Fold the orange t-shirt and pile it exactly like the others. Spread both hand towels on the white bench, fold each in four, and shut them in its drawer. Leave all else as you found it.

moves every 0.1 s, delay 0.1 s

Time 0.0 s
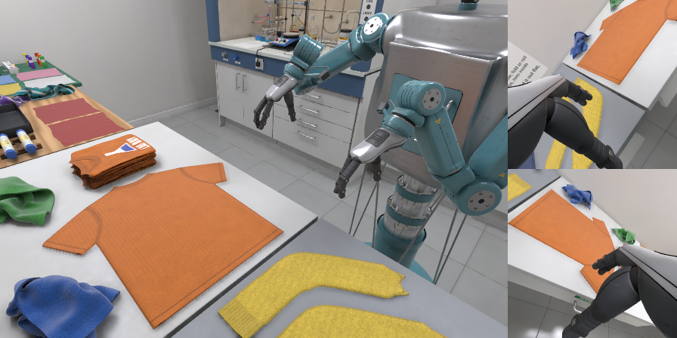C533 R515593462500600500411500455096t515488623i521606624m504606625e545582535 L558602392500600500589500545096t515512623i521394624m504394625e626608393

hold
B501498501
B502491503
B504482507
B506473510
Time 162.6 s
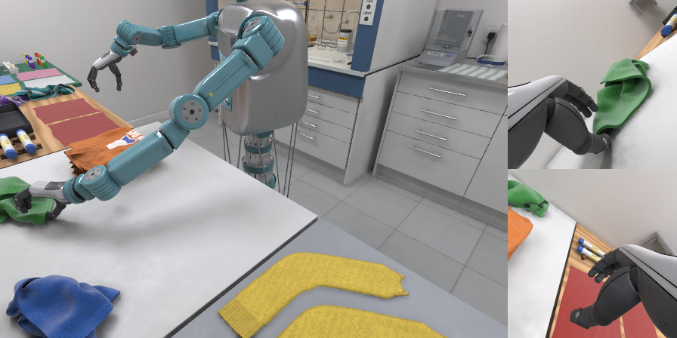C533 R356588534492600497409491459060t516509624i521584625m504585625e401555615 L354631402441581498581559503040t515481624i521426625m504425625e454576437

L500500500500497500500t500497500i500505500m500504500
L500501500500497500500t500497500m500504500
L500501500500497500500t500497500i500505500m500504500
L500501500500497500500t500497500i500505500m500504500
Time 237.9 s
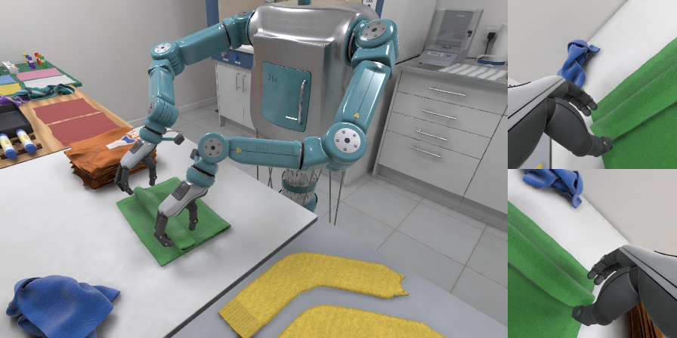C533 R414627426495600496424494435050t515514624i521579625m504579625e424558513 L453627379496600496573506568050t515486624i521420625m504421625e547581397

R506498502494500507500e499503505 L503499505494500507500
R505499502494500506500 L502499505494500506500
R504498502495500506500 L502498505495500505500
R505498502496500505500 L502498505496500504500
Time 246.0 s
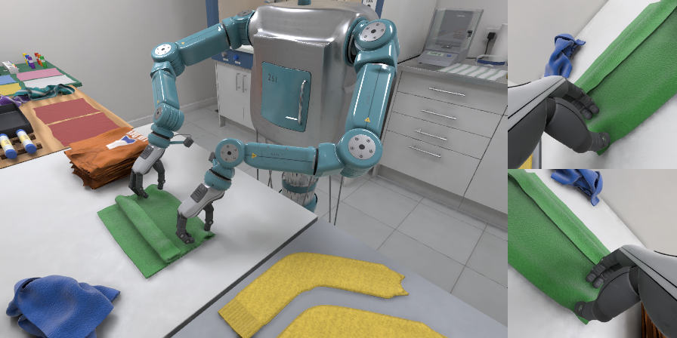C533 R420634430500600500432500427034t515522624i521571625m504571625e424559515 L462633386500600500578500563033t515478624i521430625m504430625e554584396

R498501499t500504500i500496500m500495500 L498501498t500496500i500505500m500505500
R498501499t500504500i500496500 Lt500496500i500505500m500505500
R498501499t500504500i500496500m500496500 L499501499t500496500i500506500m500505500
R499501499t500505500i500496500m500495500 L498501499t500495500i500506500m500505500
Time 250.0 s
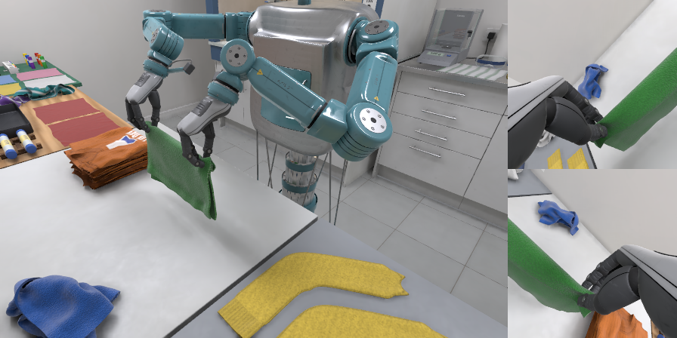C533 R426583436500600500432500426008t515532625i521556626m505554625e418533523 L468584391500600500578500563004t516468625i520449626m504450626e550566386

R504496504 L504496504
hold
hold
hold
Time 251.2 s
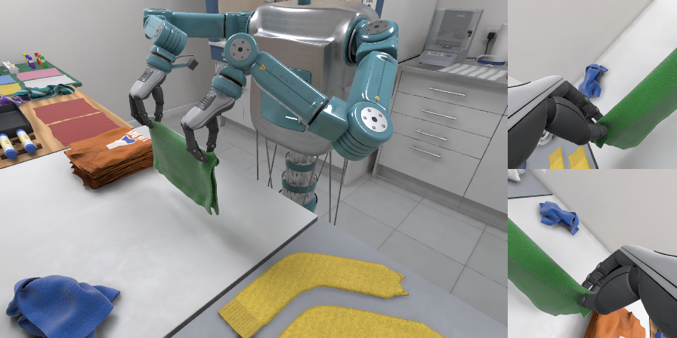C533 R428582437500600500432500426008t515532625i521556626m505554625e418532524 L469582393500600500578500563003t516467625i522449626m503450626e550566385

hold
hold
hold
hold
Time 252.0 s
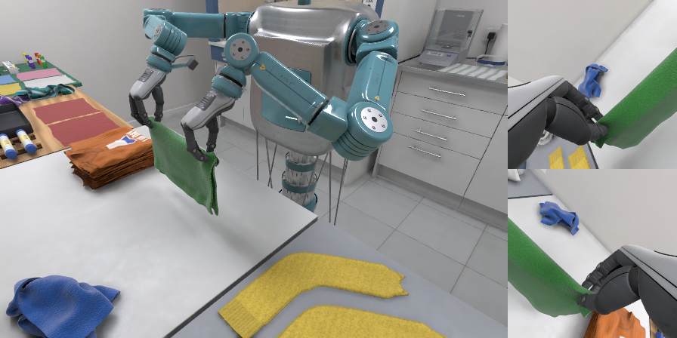C533 R428582437500600500432500426008t515532625i521556626m505554625e418532524 L469582393500600500578500563003t516467625i522449626m503450626e550566385

hold
hold
hold
hold
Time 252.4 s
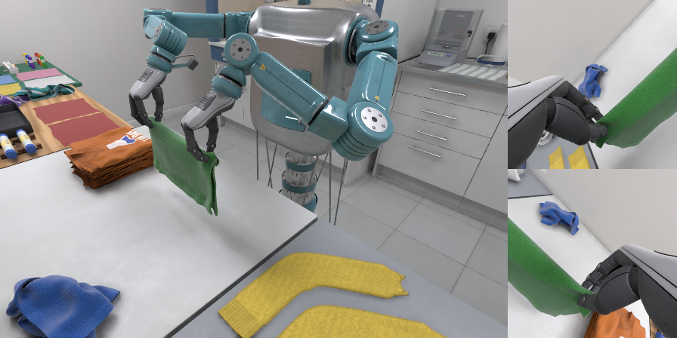C533 R428582437500600500432500426008t515532625i521556626m505554625e418532524 L469582393500600500578500563003t516467625i522449626m503450626e550566385

hold
hold
hold
hold
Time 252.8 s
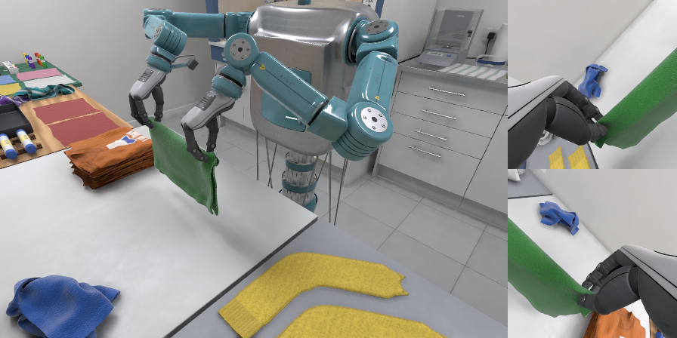C533 R428582437500600500432500426008t515532625i521556626m505554625e418532524 L469582393500600500578500563003t516467625i522449626m503450626e550566385

hold
B499498503
B496493512
B491484525
B487476539
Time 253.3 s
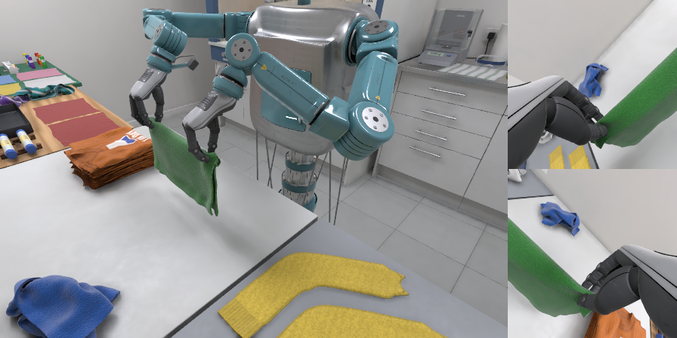C533 R429582436500600500433500425008t515532625i521556626m505554625e417532524 L471582393500600500577500564003t516467625i522448626m503450626e552566387

B484469550
B482463559
B479458566
B478455571
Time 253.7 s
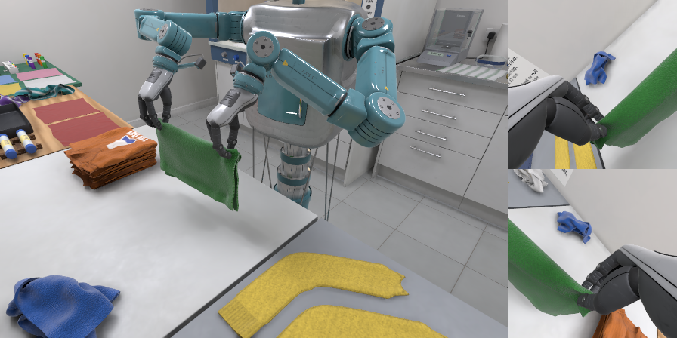C533 R435582434500600500445500416008t516532625i521556626m505554625e411532519 L483582397500600500566500575003t516467625i522449626m503450626e564566403

B478454573
B478454573
B479455571
B480459566
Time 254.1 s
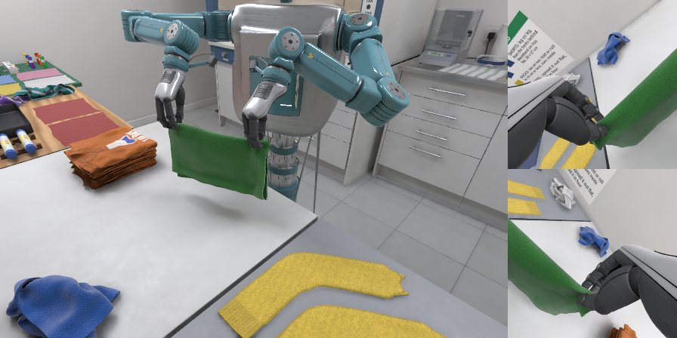C533 R446582433500600500465500406008t516532625i521556626m505554625e404532510 L501582408500600500548500588003t515467625i522449626m503450626e578566431

B482464558
B485470549
B488477538
B492485525
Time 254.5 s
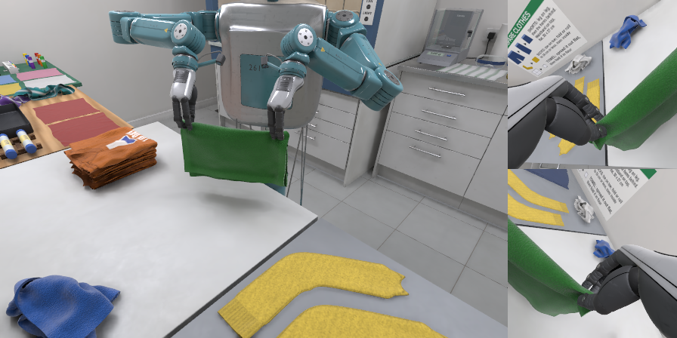C533 R453582434500600500481500402007t516532625i521556626m505553625e399532501 L512582418500600500533500594003t515467625i522449626m503450626e585566456

B496493512
hold
hold
hold
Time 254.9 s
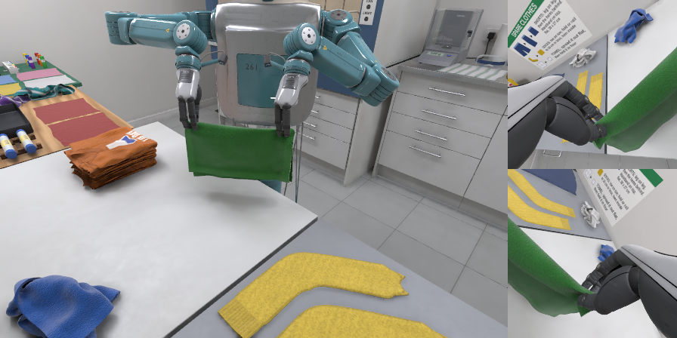C533 R456582434500600500488500401007t516532625i521556626m505553625e398532499 L516582422500600500527500596003t515467625i522449626m503450626e586566463

hold
hold
hold
hold
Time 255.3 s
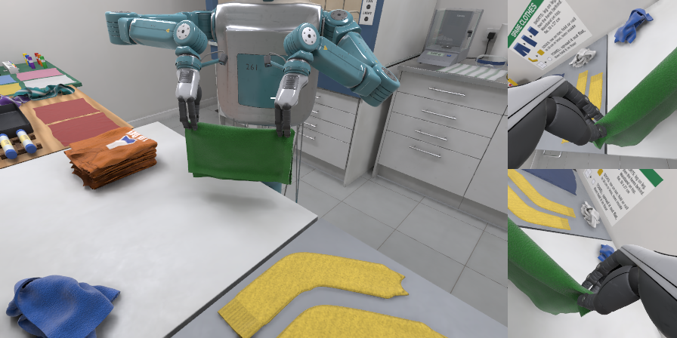C533 R456582434500600500487500401007t516532625i521556626m505553625e398532499 L516582422500600500527500596003t515467625i522449626m503450626e586566462

hold
hold
R499501492500496500500 L500501502500497500500
R498502485500492500500 L501502504500494500500
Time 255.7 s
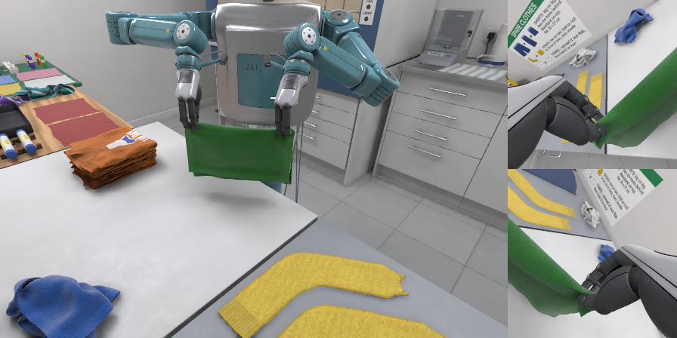C533 R456582434500600500487500401007t516532625i521556626m505553625e398532499 L516582422500600500527500596003t515467625i522449626m503450626e586566463

R497502481500490500500 L500503505500492500500
R497502481500489500500 L500503505500492500500
R498503482500489500500 L500503506500492500500
R499504482499489500500 L500503506500492500500
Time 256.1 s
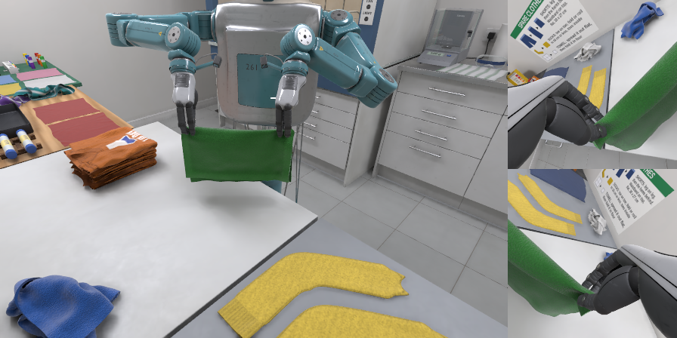C533 R455583427500600501501501400007t516532625i521556626m505553625e399533498 L516583424500600500517500599003t515467625i522449626m503450626e584567463

R500504482499489500500 L500503506500491500500e495500499
R500504482500489500500 L499503506500491500500e496497498
R501504482500489500500 L499504506500491500500e496496498
R502504482499489500500 L499505507500491500500e496497498
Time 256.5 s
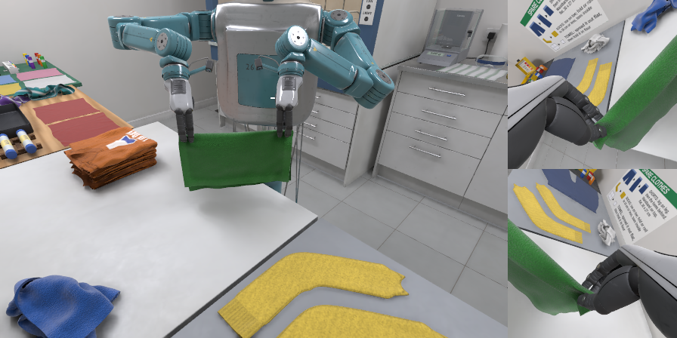C533 R455584419500600500517500401007t516533625i521556626m505553625e401534496 L516584426500600500505500600003t515467625i522449626m503450626e582567462

R503505483499489500500 L498505507500491500500e495498498
R504505483500488500500 L498504507500491499500e494497497
R506505483500488500500 L497505507500491500500e495493496
R509506483500487500500 L497506508500491500500e497489495
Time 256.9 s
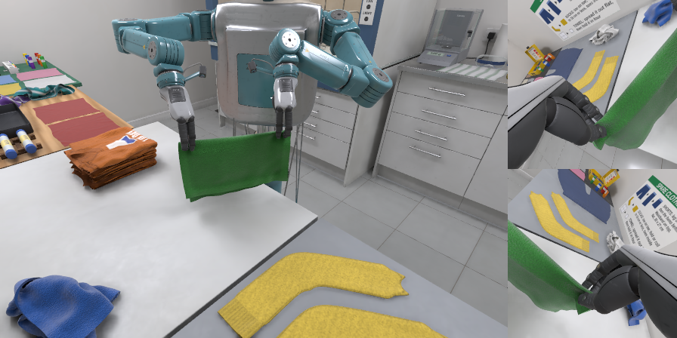C533 R457586412500600500533500406005t516534625i521556626m505553625e405536493 L515586429500600500491500600003t515467625i522449626m503450626e580566461

R511507482500487500500 L497506509500491500500e497484493
R512506480499487500500 L497506509500491500500t502485496e497480492
R513507480499487500500 L496507509500491500500e495480493
R512508481500486500500 L495508509501490500500e492481494
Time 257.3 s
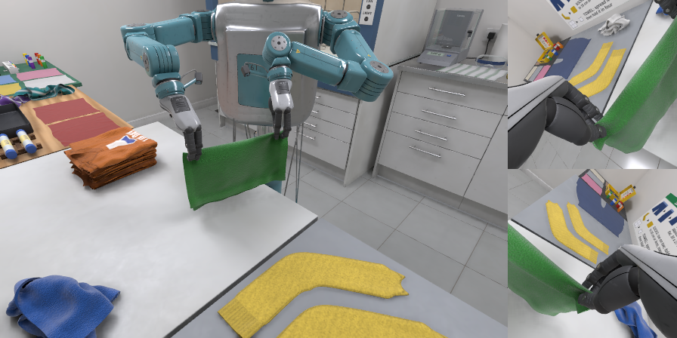C533 R461589404500600501550501413005t516534625i521556626m505553625e414540487 L514589433500600499478501598003t514467625i522449626m503450626e579560459

R511509484500486500500 L494509510501490500500e489483494
R508511488499487500500 L494510510500491500500e488486495
R503513494499490500500 L492512510500493500500e488490497
R498515500499493501500 L491514510500495500500e487493498
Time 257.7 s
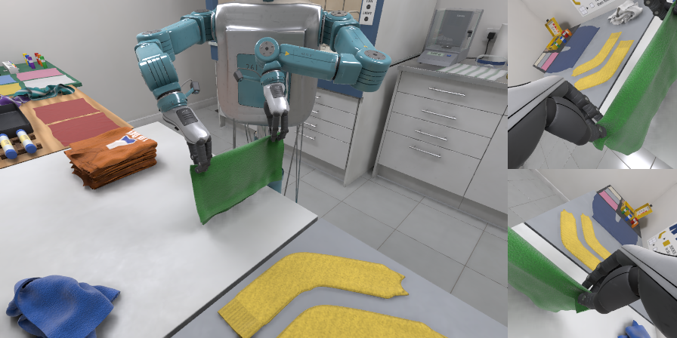C533 R466593397500600501566500425005t516534625i521556626m505552625e427543482 L511593437500600500465500594003t514468625i522449626m503450626e575553456

R492518506 L490518512e487496499
R488521511500499500500 L490521512e488498499
R486521513 L488521512e487498499
R486520513 L488520512e485498500
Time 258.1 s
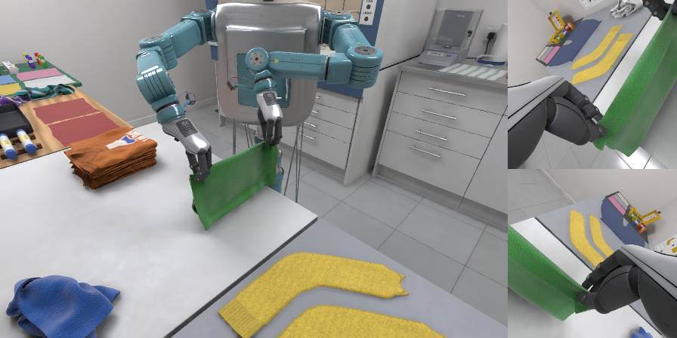C533 R464600399500600500571500430005t517534625i521556626m505552625e425547483 L507600441500600499461501592003t514468625i522449626m503450626e569551456

R486518512 L489518513e485503501
R487517513 L489517513e485509503
R487517513 L488518513e485512504
R486516513 L487517514
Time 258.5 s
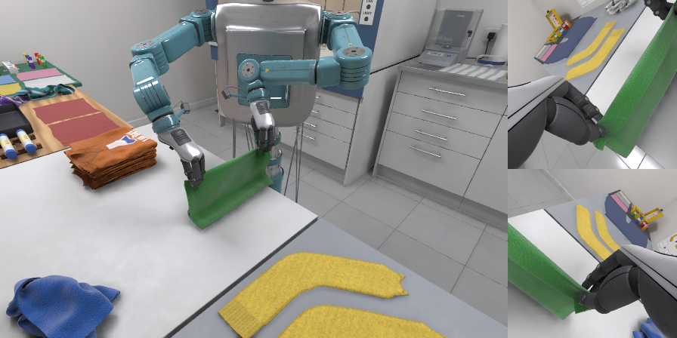C533 R458608405500600500571500430005t517534625i521556626m505552625e417552487 L502608446500600499460501592003t514468625i522449626m503450626e563552456

R486517513 L488516514
R487516513 L488516513
R487515512 L488515513
R487514512 L488515513500500500500
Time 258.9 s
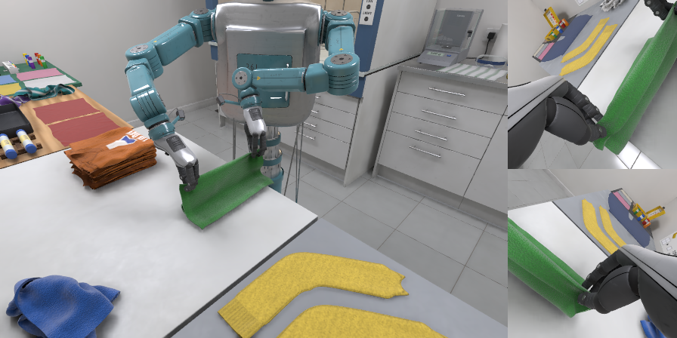C533 R453615410500600500571500430005t517534625i521556626m505552625e411555492 L497615452500600499460501592003t514468625i522449626m503450626e557557458

R487514512 L488514513500499500500
R487513512 L488513513
R487512512 L488512513501499500500
R488512512 L489513513
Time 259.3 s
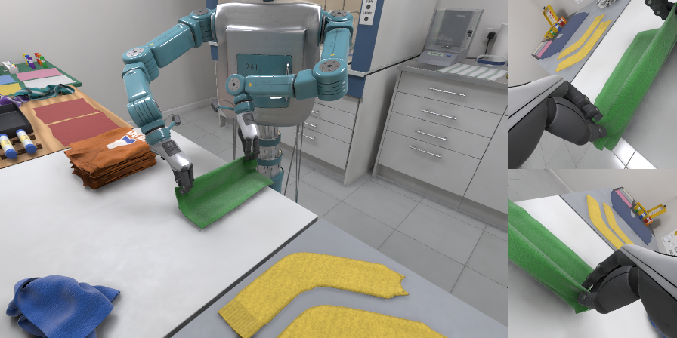C533 R448621415500600500571500429005t517534625i521556626m505552625e406558496 L492621457500600499459501591003t514468625i522449626m503450626e551561461

R488512512 L490513512500499500500
R489512511 L490513512500499500500e489518511
R490513510e492502508 L490512511500499500500e492523514
R490513509 L491514510500498500500e493524515
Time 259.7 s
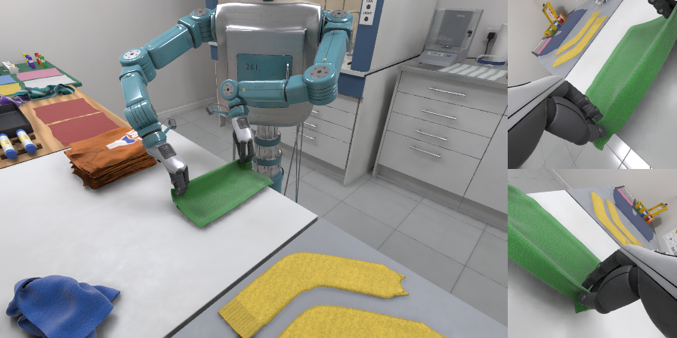C533 R444626420500600500571500430005t517534625i521556626m505552625e402561501 L488626462500600500458500591003t514468625i522449626m503450626e545566465

R491513508 L492515509500498500500e494522515
R492515507 L494515508500497500500e495521515
R495510504 L496509505e497514510
L499504502
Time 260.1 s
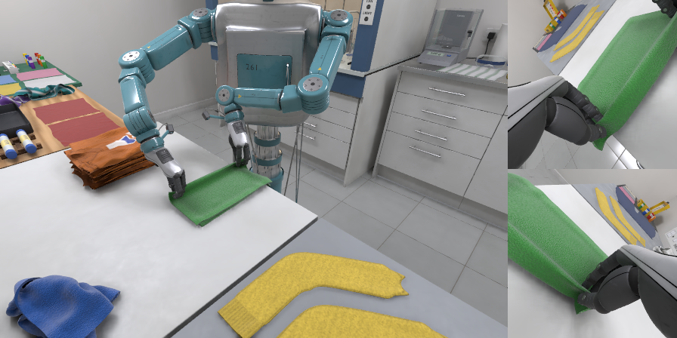C533 R440632424500600500571500430005t517534625i521556626m505552625e400563503 L484632465500600500455500589003t514468625i522449625m503450626e543575471

hold
hold
hold
R499501501t499509497i499493498m500500499 L500503501t502487496i499506498m501503498
R498501501t499499499i500504500m499510501 L500503502t501499499i500494501m501491500
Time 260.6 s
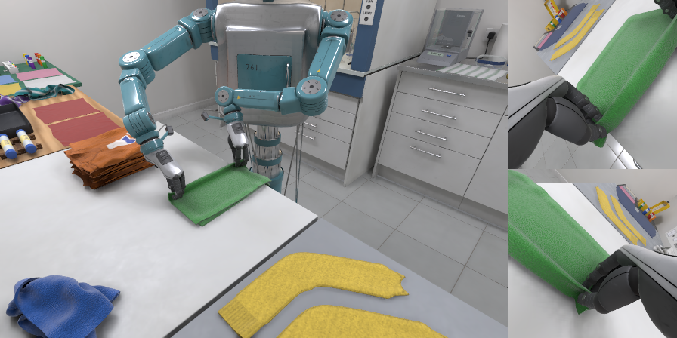C533 R440633424500600500571500429005t517534625i521556626m505552625e400563504 L484632466500600499454501589003t514468625i522449625m503450626e542577472

R498501501t498487500i500516500m500515501 Lt501511499i499482501m501481500
R498501501t499483500i500520499m500518501 L500502502t500516499i499479500m501477500
R499500501t499483500i500519498m500520500 L499501502t500517499i499478498m500481499
R499500502t500491500i500514498m500517499 L499500502t500510500i499482497
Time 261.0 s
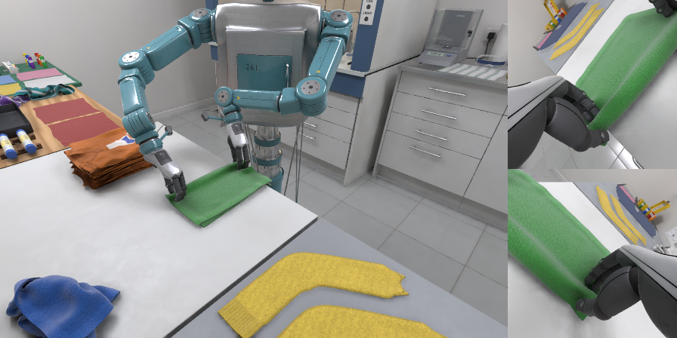C533 R439633425500600500571500429033t515522625i521571626m504569625e399563504 L484633467500600500454500589033t515478624i521432626m504430626e542577472

Rt500497500i500509498m500512499 L499500502t500503500i500490498
R499501501i500501500m500507499 L499500502i500499500m500499500
R499500501i500496501m500503500 Li501504501
R498500502m500500501 L499499502t500499500
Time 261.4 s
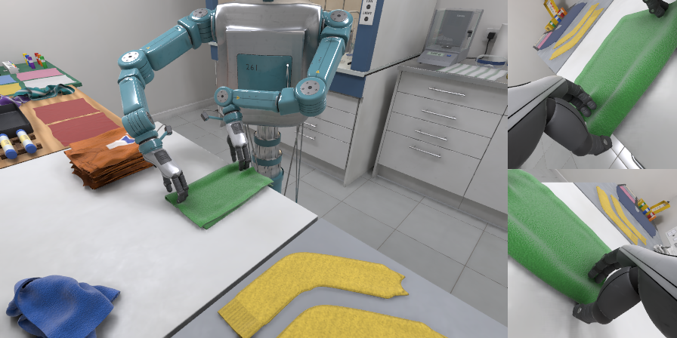C533 R439633425500600500571500429051t515516625i521582624m504583624e399563505 L483633467500600500454500589048t515484624i521419624m504423625e541577473

Rm500497501 L498499502t500498500i500500501
R499501502m500494501 L498500502t500494500i500501501m500501500
R499501502m500494500 L499500502t500490499i500504500m500503500
R498501502m500495500 Lt501489498i500506499m500504499
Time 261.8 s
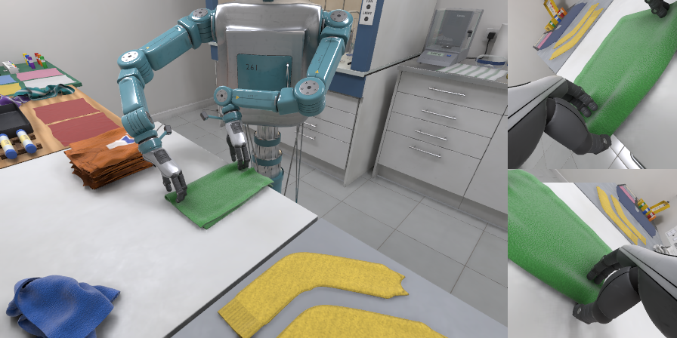C533 R438633426500600500571500429047t515516625i521577625m504580625e398563505 L483633468500600500454500589043t515481624i521422626m504423625e541578473

Rm500496500 L499500502t500494499
R499500501 Lt500498500m500503500
R499500501 Lt500502501i500500501
L500500500m500501501
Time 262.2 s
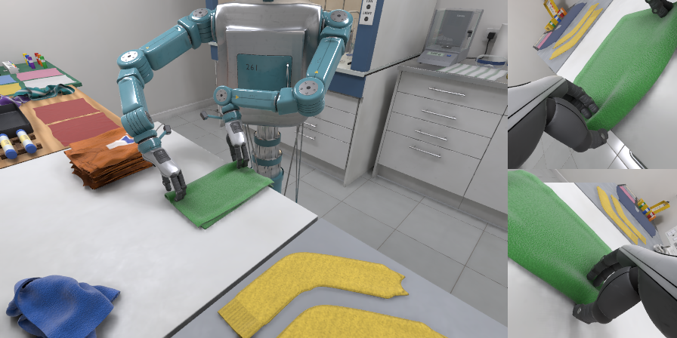C533 R438633426500600500571500429045t515516625i521577625m504576625e398563506 L482633469500600500454500589031t516473623i521427625m504427625e540578473

Lm500501500
hold
Lm500501500
R500497500m499500500 L500497500e499493497
R500491500 L500490500e497486492
R500486500m500501500 L500485500e496481490
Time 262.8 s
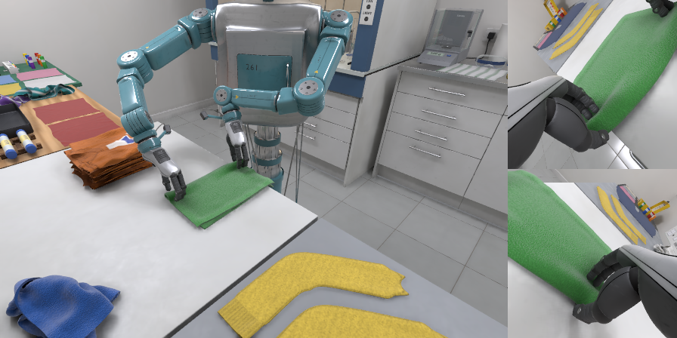C533 R437633427500600500571500429045t515516625i521577625m504576625e398563506 L483632469500600500454500589032t516475624i521427626m504429625e540577473

R500484500 L500484500t499505501m500497501e496481490
R500483499 L500484500t499509501i500496500m500494501e496481491
R500484500 L500485500m500495500e496482492
R500487500 L500488500e497486494
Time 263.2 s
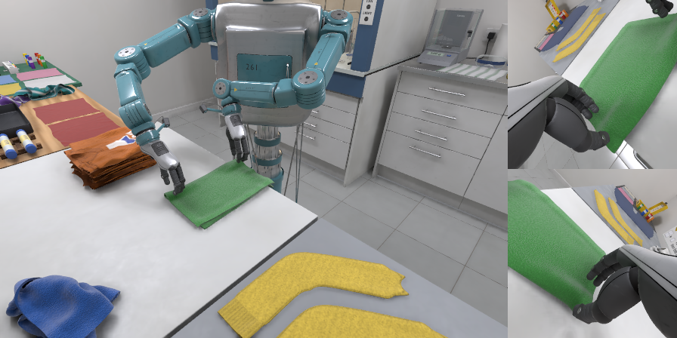C533 R437626427500600500571500429045t515517625i521577625m504577625e396559507 L482626469500600500454500589037t515479625i521426626m504426626e539569469

hold
R500499500 L500498500
hold
hold
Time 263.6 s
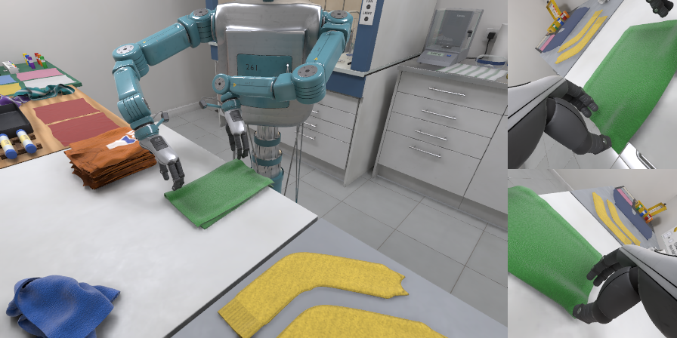C533 R437623427500600500571500429045t515517625i521577625m504577625e395558507 L483623469500600500454500589045t514483625i521423626m504424625e538565467

B500501499
B498506493
B495515482
B490526470
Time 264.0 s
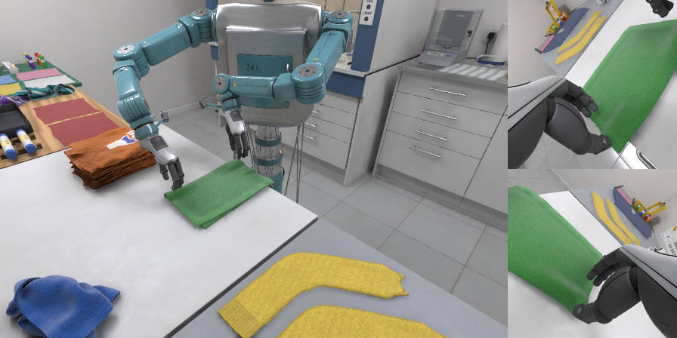C533 R437623428500600500570500428045t515517625i521577625m504577625e396558508 L483623469500600500456500590045t514483625i521423626m504424625e538565467

B487536458
B484544448
B482551440
B481557434
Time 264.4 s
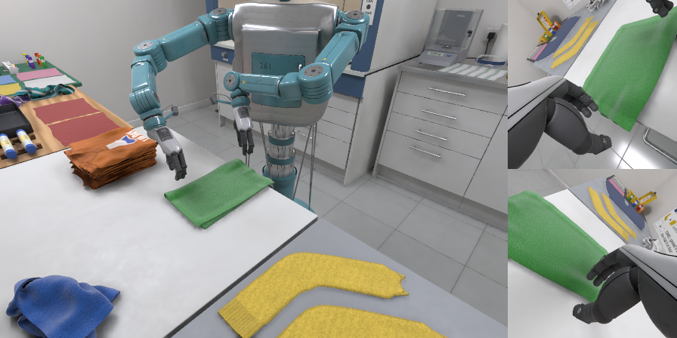C533 R438623440500600500561500421045t515517625i521577625m504577625e406558525 L488623476500600500466500594045t514483625i521423626m504424625e543565467

B481560430
B480561428
B480561429
B481558432
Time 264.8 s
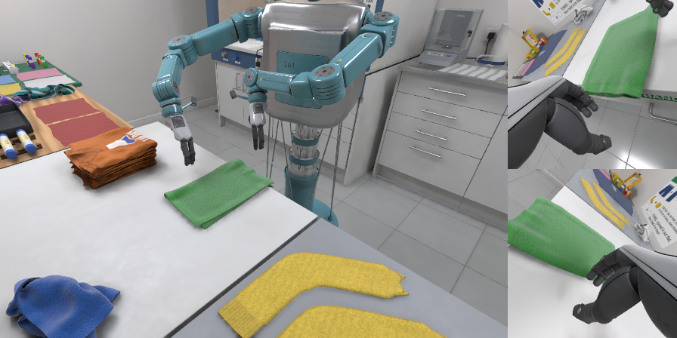C533 R443623463500600500540500409045t515517625i521577625m504577625e429558550 L501623486500600500490500599045t514483625i521423626m504424625e551565465

B483553437
B484547444
B486539454
B489530465
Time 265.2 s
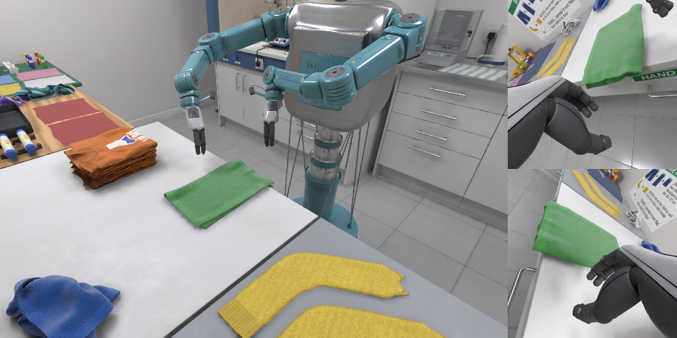C533 R451623480500600500523500403045t515517625i521577625m504577625e455558569 L512623492500600500508500600045t514483625i521423626m504424625e557565461

B493520476
B497509488
hold
hold
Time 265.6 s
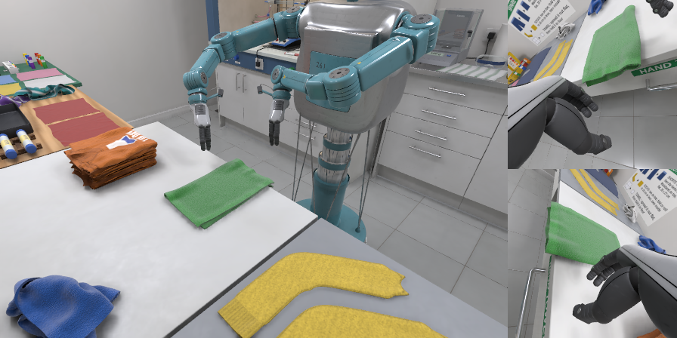C533 R454623485500600500517500401045t515517625i521577625m504577625e466558575 L516623493500600500515500599045t514483625i521423626m504424625e560565460

hold
hold
L500500500
hold
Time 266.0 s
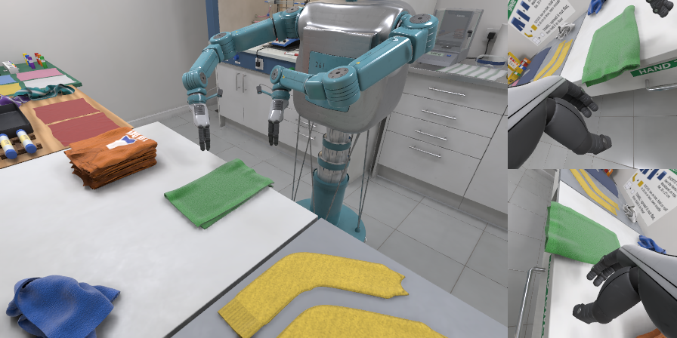C533 R454623485500600500517500401045t515517625i521577625m504577625e466558575 L515623493500600500514500599045t514483625i521423626m504424625e560565460

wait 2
R505500501498503500500t500498500i500502500m500503500 L500500493498503501500t501502500i500498500m500497500
R510500502495506500500 L500500487495506502500e506500490
R513501502493507500500 L501500483494508502500e509503488
R514501502493507501500 L501501482494509502500e511505487
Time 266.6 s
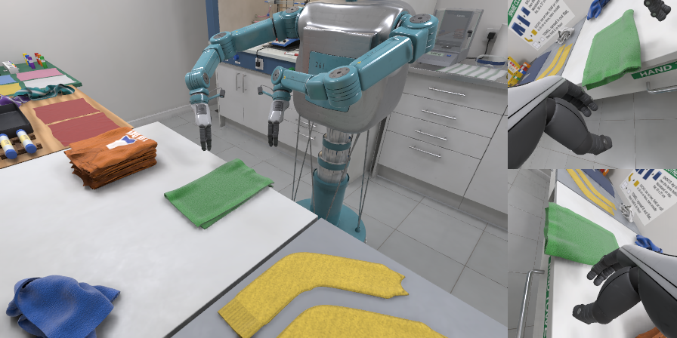C533 R456623485500600497513497401048t515516625i521578625m504579625e466558578 L515623490499600496519504598048t515485625i521422626m504421625e561565458

R514500501493508501500 L501501480493510503500e512504485
R516500501492509500500 L501501479492510503500e510499484
R518502501491510500500 L501501478492511504500
R519502500490510500500 L500502477491512504500
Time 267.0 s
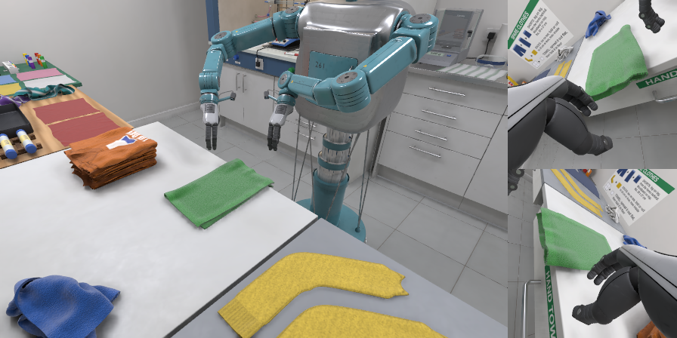C533 R462623485498599486501486401049t515515625i521579625m504580625e466559584 L515623482494599487532514594049t515485625i521421626m504421625e565566452

R520502499489511500500 L500502476490513504500
R520502498489512500500 L500503475490514504500
R519502497488512501500 L500503476490515505500
R519503495488512502500 L500504476490515505500
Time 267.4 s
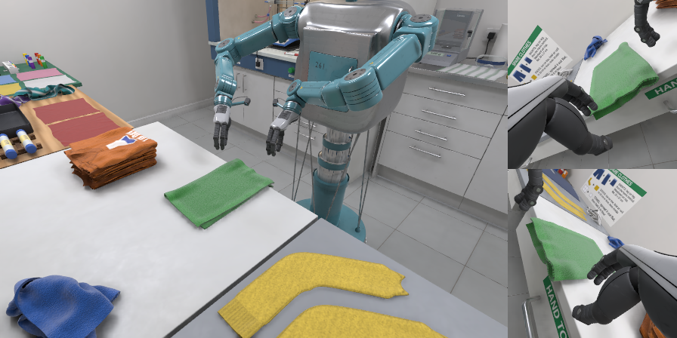C533 R470624484495596472486472405049t515515625i521579625m504580625e471569591 L515624471484596476547529583049t515485625i521421626m504421625e569562444

R519505495489512503500 L500506477491514506500
R518507494489512504500 L499508478492514508500e519501484
R517510493490511504500 L500510480493513508500e521505485
R516512493491510504500 L500512481494513507500e521507487
